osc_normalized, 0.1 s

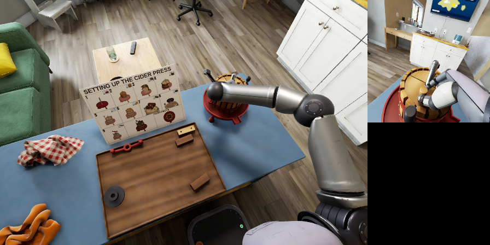R 661 -171 205, 56 -8 -83, -4 -100 6, 7, tips 14 25 104, 13 51 106, 6 38 52, -8 36 47. Base. Camera 208 200 850, 46 -18 -87, -36 -93 0

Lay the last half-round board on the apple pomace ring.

[0.000, 0.000, 0.000, 0.000, 0.000, 0.000, 0.77, 0.000, -0.008, 0.000, -0.001, 0.008, 0.000, 0.000, 0.000, 0.000, 0.000, 0.000, 0.000, 0.000, 0.000, 0.000]
